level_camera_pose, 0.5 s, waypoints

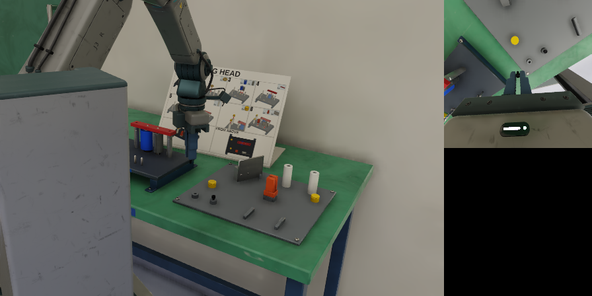R -59 389 963, 1 100 1, 45 0 -89, 8. Base. Camera 497, 2 36 93, 100 -5 0
R485597491501600501545500411008 B500500500

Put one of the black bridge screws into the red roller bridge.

R474584514501600500590499456000
